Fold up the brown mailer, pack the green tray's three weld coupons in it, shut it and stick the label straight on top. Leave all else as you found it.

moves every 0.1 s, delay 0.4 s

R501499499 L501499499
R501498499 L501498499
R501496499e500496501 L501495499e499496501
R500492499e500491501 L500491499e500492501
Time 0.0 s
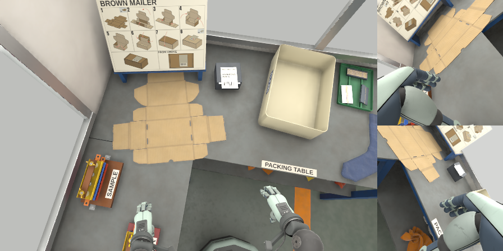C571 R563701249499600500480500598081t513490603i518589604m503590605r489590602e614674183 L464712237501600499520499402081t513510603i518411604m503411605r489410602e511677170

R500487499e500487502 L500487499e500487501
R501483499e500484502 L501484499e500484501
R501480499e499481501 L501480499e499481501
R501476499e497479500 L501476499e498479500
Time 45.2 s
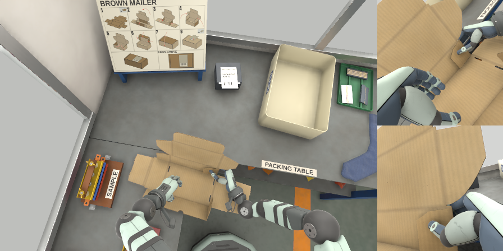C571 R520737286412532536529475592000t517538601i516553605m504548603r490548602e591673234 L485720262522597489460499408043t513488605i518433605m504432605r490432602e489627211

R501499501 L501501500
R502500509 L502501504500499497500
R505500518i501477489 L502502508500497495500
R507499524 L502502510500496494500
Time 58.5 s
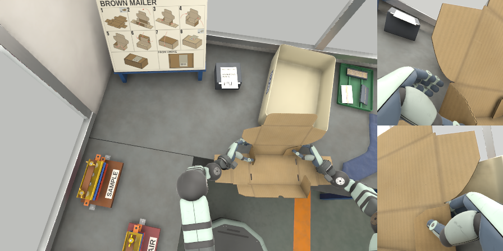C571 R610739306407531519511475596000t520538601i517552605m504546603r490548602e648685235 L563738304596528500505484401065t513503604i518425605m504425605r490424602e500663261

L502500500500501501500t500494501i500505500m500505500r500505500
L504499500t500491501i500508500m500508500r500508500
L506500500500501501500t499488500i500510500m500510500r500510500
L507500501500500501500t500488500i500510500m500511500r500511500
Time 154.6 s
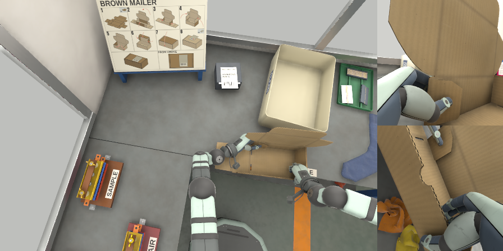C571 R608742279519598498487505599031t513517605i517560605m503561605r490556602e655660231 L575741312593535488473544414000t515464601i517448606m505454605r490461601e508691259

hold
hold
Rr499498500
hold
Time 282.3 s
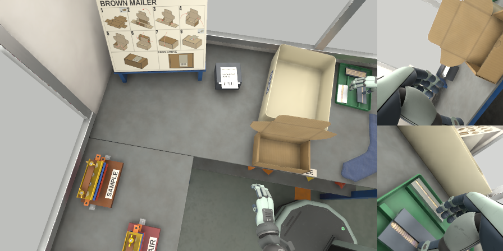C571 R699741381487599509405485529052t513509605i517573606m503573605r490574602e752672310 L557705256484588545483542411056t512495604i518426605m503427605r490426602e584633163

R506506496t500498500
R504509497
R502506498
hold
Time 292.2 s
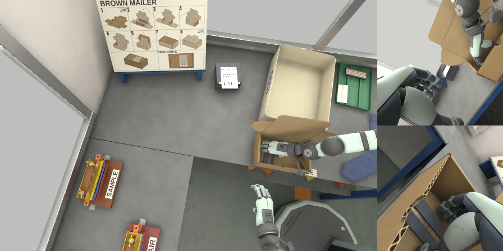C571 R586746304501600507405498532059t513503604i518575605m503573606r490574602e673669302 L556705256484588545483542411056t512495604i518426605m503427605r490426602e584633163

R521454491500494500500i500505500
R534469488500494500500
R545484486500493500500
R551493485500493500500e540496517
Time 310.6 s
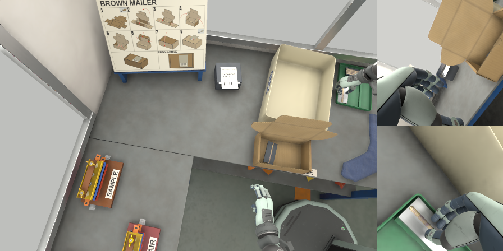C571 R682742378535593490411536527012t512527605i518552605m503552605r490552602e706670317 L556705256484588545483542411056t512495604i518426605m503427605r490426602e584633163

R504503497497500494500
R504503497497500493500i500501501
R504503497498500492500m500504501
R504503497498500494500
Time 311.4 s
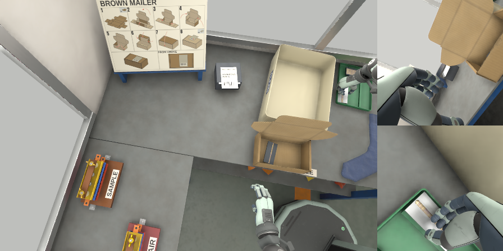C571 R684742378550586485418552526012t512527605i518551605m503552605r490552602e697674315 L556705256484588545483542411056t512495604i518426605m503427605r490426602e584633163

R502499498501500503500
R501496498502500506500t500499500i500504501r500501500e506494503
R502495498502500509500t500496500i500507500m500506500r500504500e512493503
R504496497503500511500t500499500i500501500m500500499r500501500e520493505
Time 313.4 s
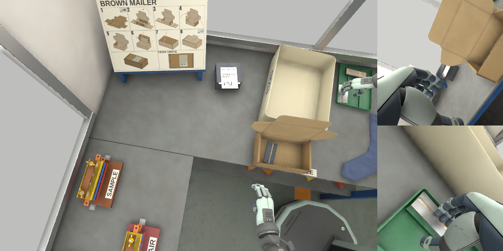C571 R689742377507600498405508529047t513510605i518569606m503569605r490570602e738671315 L557705256484588545483542411056t512495604i518426605m503427605r490426602e584633163

R503501498500500500500
R504501498
R504501497m500501500
R504501497
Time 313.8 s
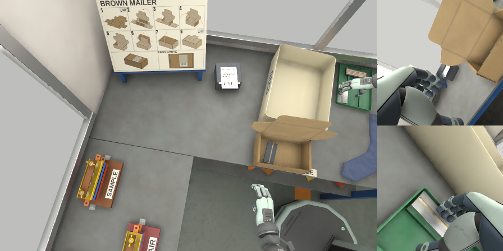C571 R688743377507600498405507529058t513504605i518575606m503574605r490576602e738672315 L557705256484588545483542411056t512495604i518426605m503427605r490426602e584633163

R505501497
R505501497m501498501
R505501498m501497501
R505501498m501495501
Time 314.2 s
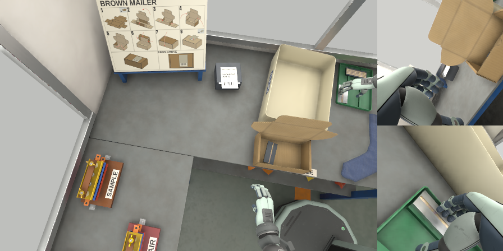C571 R690743376506600498405507529061t513503605i518575606m503578605r490576602e739672315 L557705256484588545483542411056t512495604i518426605m503427605r490426602e584633163

R506501497
R506502497m500493500
R505502497
R505502497m499493500
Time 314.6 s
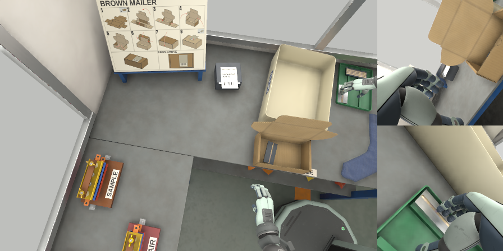C571 R691743376506600498405506529062t513503605i518575606m504579605r490576602e741672314 L557705256484588545483542411056t512495604i518426605m503427605r490426602e584633163

Rm500493500
Rm500493500
hold
hold
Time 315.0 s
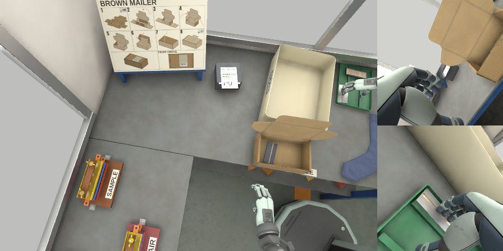C571 R692743376506600499405506529061t513503605i518575606m504577605r490576602e742672314 L557705256484588545483542411056t512495604i518426605m503427605r490426602e584633163

R502499499
R500497499
R495496500500500498500
R490497502500499498500m500500501
R489498502m500504500
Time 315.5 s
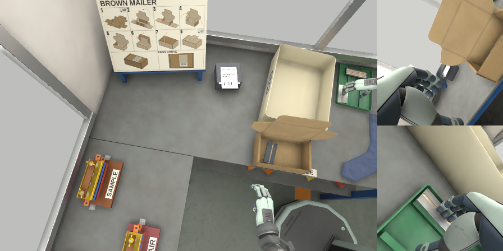C571 R692742376506600498405507529058t513503605i518575606m504572605r490576602e742671314 L557705256484588545483542411056t512495604i518426605m503427605r490426602e584633163

R492501500
R497503499m500503500
R500504499500500500500m500502500
R501503498
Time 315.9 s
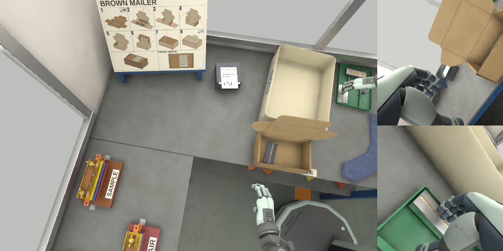C571 R688742377508600498405509529058t513503605i518575606m504573605r490576602e738671315 L557705256484588545483542411056t512495604i518426605m503427605r490426602e584633163

R502503498
R504503497
R506502497
R507502497
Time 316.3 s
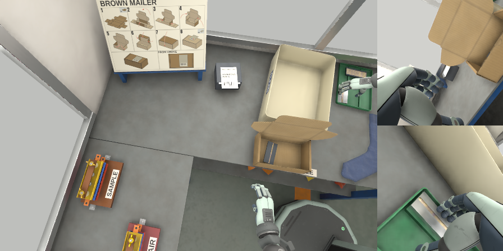C571 R688743377508600498405508529059t513503605i518575606m503574605r490576602e737671316 L557705256484588545483542411056t512495604i518426605m503427605r490426602e584633163

R508502497
R508502497
R508503497m500496501
R506503497m500495501
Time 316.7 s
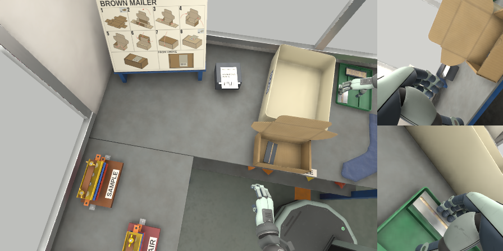C571 R689743377508600498404508528061t513503605i518575606m503578605r490576602e738671315 L556705256484588545483542411056t512495604i518426605m503427605r490426602e584633163

R505503497m500494501
Rm500492500
Rm500491500
R504503498m500491500
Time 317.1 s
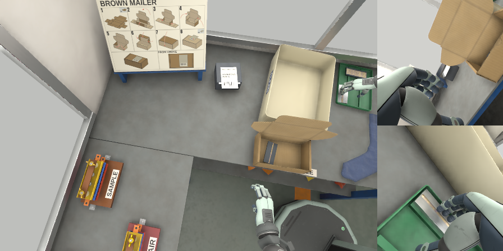C571 R691743376507600499404507528062t513503605i518576605m503580605r490576602e740671315 L557705256484588545483542411056t512495604i518426605m503427605r490426602e584633163

R502499499m500491500
R500496499t500497500i500503500m500495501r500503500
R499496498497500500500m500499501
R500496496494500502500t500499500i500501500m500503500r500501500
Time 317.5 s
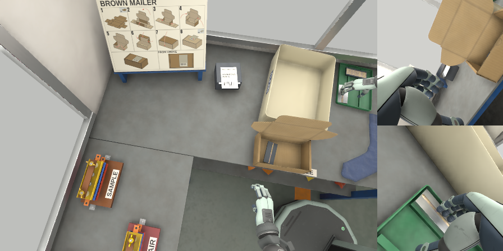C571 R691743376507600499404507528060t513503605i518575606m503577605r490576602e740671315 L556705256484588545483542411056t512495604i518426605m503427605r490426602e584633163

R501496495494501503500t500497500i500503500m500508500r500503500
R501497495494501503500t500499500i500501500m500506500r500501500
R501498495494500503500t500496500i500504500m500507500r500505500
R500498495494500503500t500495500i500505500m500506500r500505500
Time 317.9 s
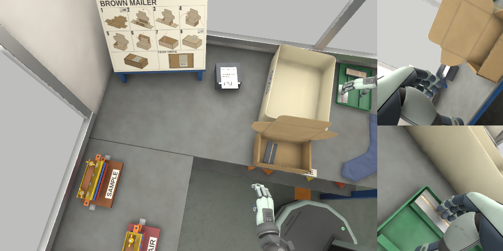C571 R691742376507600494404508528062t512501605i518578606m503573606r490578602e738671315 L557705256484588545482542411056t512495604i518426605m503427605r490426602e584633163

R499499496
R498501498
R498502499m500501499
R498502499
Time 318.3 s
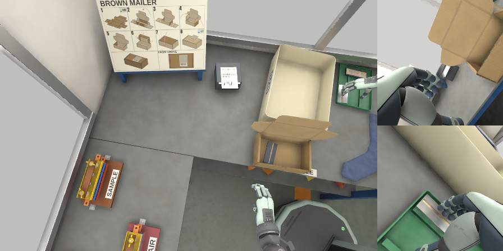C571 R691741374502599485404506528074t512496605i518582606m503582606r490583602e734671316 L557705256484588545483542411056t512495604i518426605m503427605r490426602e584633163

R499503499
R500503498
R501502498
R502502498
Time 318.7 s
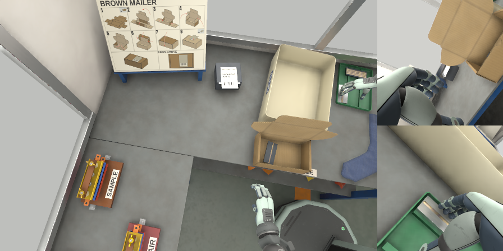C571 R690742374501599484404506528078t512494605i518584606m503585605r490584602e733672316 L557705256484588545483542411056t512495604i518426605m503427605r490426602e584633163

R504502497
R505501497m500499501
R506501497
R507501497
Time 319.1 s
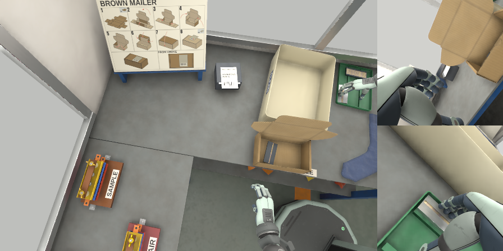C571 R690743374501599484404506528078t512494605i518584606m503585605r490584602e733672316 L557705256484588545483542411056t512495604i518426605m503427605r490426602e584633163

R507501497m500495501
R507501497m500493501
Rm500492501
hold
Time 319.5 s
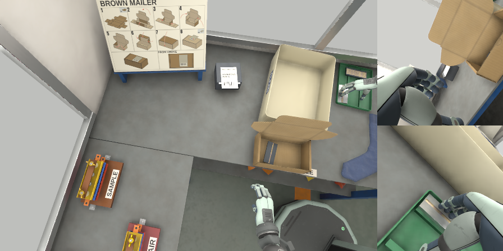C571 R691743374501599484404505528080t512494605i518584606m503589605r490584602e735672316 L557705256484588545483542411056t512495604i518426605m503427605r490426602e584633163

Rm500491502
hold
Rm500491501
R501499499m500491501
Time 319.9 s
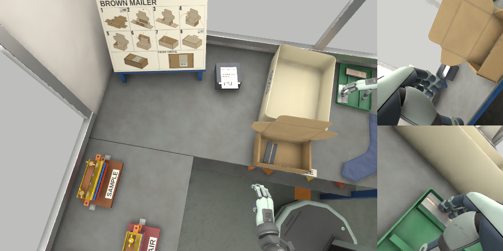C571 R693742373500599485404505528079t512494605i518584606m504587605r490584602e736672316 L557705256484588545483542411056t512495604i518426605m503427605r490426602e584633163

R500495501t500501500i500499500m500495501r500499500
R499494509502501497500t500503500i500497500m499497500r500497500
R499495516506502497500t500504501r500495500
R499496519508503497500t500516502i499492502m500496500r500495500
R499497520509503497500t500499500i500500499m500499500r500500499e483504503
R499499520508502497500t500499498i500499499m500497499r500498500e477505503
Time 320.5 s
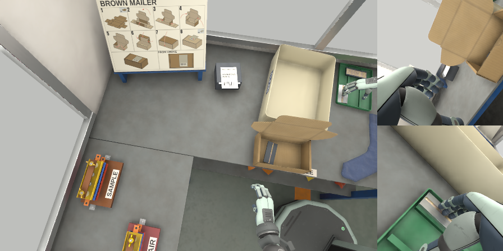C571 R693741375502599485404506529074t512496605i518583606m504581606r490583602e733671316 L557705256484588545483542411056t512495604i518426605m503427605r490426602e584633163

R500501520507502496500t500499498i500498498m500496499r500495500
R500501519506501497500t500506499i500496500m500495500
R500502516505501498500t500503499i500494500m500495500r500495500
R500504509t500504500i500494500m500495500r500495500
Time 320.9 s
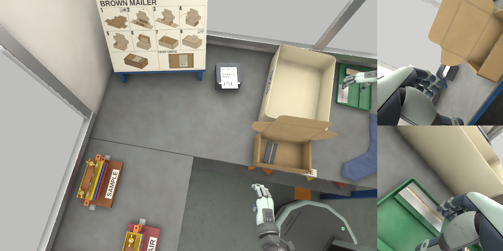C571 R692741385506600497406507533066t512500606i518579606m503579605r490580602e727672317 L557705256484588545483542411056t512495604i518426605m503427605r490426602e584633163

R500506502t500505500i500497500m500498500
R501506498t501516499i500492500m500495500r500498500
R501504496t500501500i500499500m500499500
R500502494t500497500
